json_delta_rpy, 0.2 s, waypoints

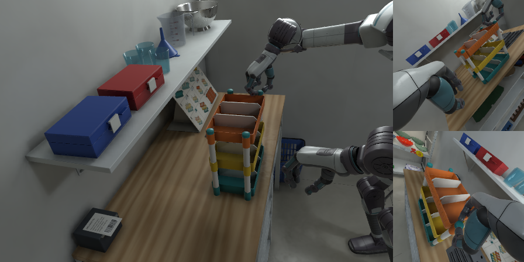R 643 -136 298, 1 -1 -100, 94 34 0, 9, tips 24 36 133, 26 76 135, 9 55 80. L 628 370 272, 22 -12 -97, -74 63 -25, 20, tips 22 -38 153, 34 -78 154, 9 -78 154. Base. Camera 870 963 883, 4 -83 -55, -99 3 -12

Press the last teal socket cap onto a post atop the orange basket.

{"right": {"position": {"x": 0.1, "y": -0.1, "z": -11.2}, "rotation": {"roll": -0.1, "pitch": 0.2, "yaw": 0.0}, "grip": 0.00, "thumb": {"thumb_x": 3.0, "thumb_y": 19.9, "thumb_z": -7.8}, "index": {"index_x": 4.3, "index_y": -20.1, "index_z": -10.8}, "middle": {"middle_x": 0.0, "middle_y": 0.0, "middle_z": -0.6}}, "left": {"position": {"x": 0.7, "y": -0.2, "z": -0.2}, "thumb": {"thumb_x": 0.0, "thumb_y": -0.1, "thumb_z": 0.0}, "index": {"index_x": 0.0, "index_y": -0.1, "index_z": 0.0}, "middle": {"middle_x": 0.0, "middle_y": 0.1, "middle_z": 0.0}}, "base": {"forward": 0.2, "left": 0.0, "turn_left": 0.0}}
